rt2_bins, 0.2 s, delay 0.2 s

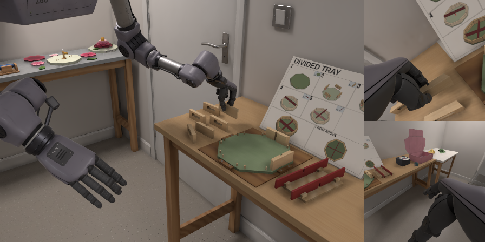R 379 -202 180, 0 51 -86, 100 0 0, 96, tips 15 -12 123, 26 105 124, 5 106 125, -16 106 122, -40 102 103. L 324 507 75, 0 0 -100, -27 -96 0, 9, tips 14 -32 124, 21 -56 126, 5 -56 124, -11 -40 60, -27 -37 55. Base. Camera 879 -606 610, -51 74 -43, 82 57 -1

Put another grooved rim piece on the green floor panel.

0 128 128 128 128 128 128 0 128 128 128 128 128 128 128 128 128 128 128 128 128 128 128 138 116 128 128 129 78 255 128 128 128 128 128 128 128 128 128 128 128 128 128 128 128 128 128 128
